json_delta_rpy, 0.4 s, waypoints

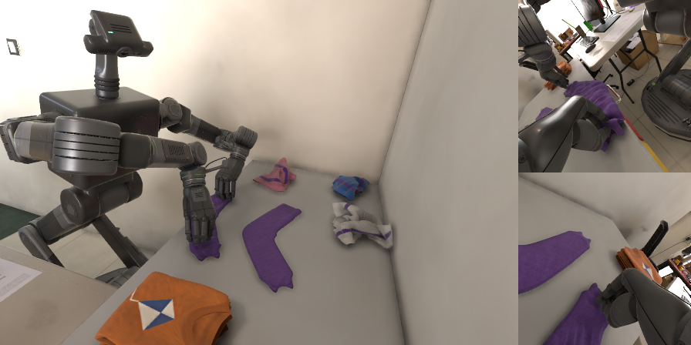R 455 -56 835, 4 -3 -100, 78 -63 6, 0, tips 14 51 116, 22 49 125, 3 51 123, -12 60 122, -28 63 109. L 344 201 816, 0 -1 -100, 0 100 -1, 0, tips 16 -48 121, 21 -60 126, 3 -54 124, -13 -50 122, -27 -52 109. Base. Camera 827 -562 1304, -38 83 -40, 89 45 9

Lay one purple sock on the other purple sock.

{"right": {"position": {"x": -3.3, "y": 3.9, "z": 0.4}, "rotation": {"roll": -0.5, "pitch": -0.3, "yaw": 0.0}, "grip": 0.43, "thumb": {"thumb_x": -0.5, "thumb_y": -36.8, "thumb_z": 6.3}, "index": {"index_x": 2.9, "index_y": 29.6, "index_z": 3.2}, "middle": {"middle_x": 0.3, "middle_y": 24.7, "middle_z": 3.2}, "ring": {"ring_x": 0.0, "ring_y": 17.6, "ring_z": 0.0}, "little": {"little_x": 0.4, "little_y": 13.8, "little_z": 0.1}}, "left": {"position": {"x": 0.2, "y": 0.1, "z": -1.0}, "rotation": {"roll": 0.1, "pitch": 0.0, "yaw": 0.0}, "thumb": {"thumb_x": 4.1, "thumb_y": -30.0, "thumb_z": -19.1}, "index": {"index_x": -1.9, "index_y": 25.5, "index_z": -11.6}, "middle": {"middle_x": 1.1, "middle_y": 10.5, "middle_z": -4.9}, "ring": {"ring_x": 0.0, "ring_y": 0.1, "ring_z": 0.0}, "little": {"little_x": 0.1, "little_y": 0.0, "little_z": 0.0}}, "base": {"forward": -0.1, "left": 0.0, "turn_left": 0.0}}
